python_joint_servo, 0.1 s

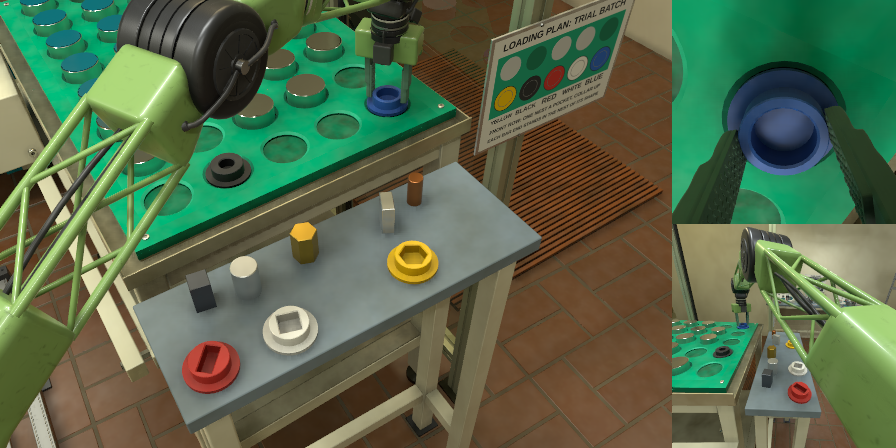R joints -1 63 45 0 73 -12, 1146 14 53, -1 0 -100, 21 -98 0, 55. Torso joints 625. Base. Camera 265 -464 755, 57 39 -72, 54 -84 -4
arm.servo_j([-0.012, 1.097, 0.779, 0.003, 1.271, -0.204])
arm.gripper.move(0.055)
torso.move(0.625)
base.move(0.000, 0.000, 0.000)

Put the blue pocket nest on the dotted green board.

arm.servo_j([-0.012, 1.098, 0.784, 0.003, 1.264, -0.204])
arm.gripper.move(0.045)
